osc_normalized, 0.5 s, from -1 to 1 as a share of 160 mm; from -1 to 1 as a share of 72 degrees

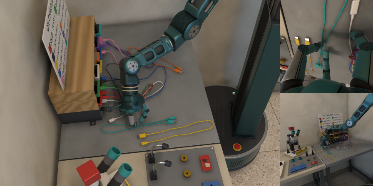R 417 417 25, -10 7 -99, -3 -100 -6, 60, tips 0 -18 153, 68 39 152, -16 9 153. Base. Camera 245 1081 1058, 13 -61 -78, -99 -14 -6

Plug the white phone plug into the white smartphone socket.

[-0.180, 0.082, -0.001, 0.000, 0.000, 0.000, 0.20, 0.000, 0.000, 0.000, 0.000, 0.000, 0.000, 0.000, 0.000, 0.000, 0.000, 0.000, 0.000]
